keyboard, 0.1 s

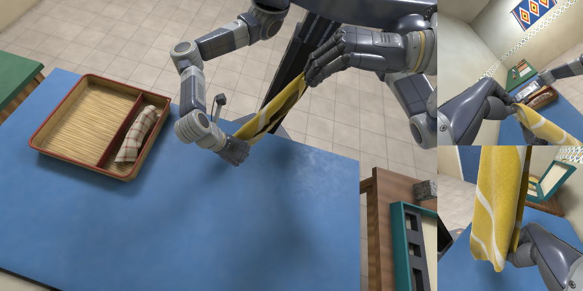R 117 625 300, 15 93 33, 92 0 -40, 0, tips 15 38 125, 21 50 126, 4 47 126, -13 47 122, -27 49 109. L 213 293 319, -44 89 12, 86 46 -23, 0, tips 14 -39 126, 21 -50 125, 4 -48 126, -13 -47 122, -27 -49 109. Base. Camera 817, 8 89 44, 100 -9 0

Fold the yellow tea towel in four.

R> a4 r7 w5 k1 e1 L> d21 f4 s4 l1
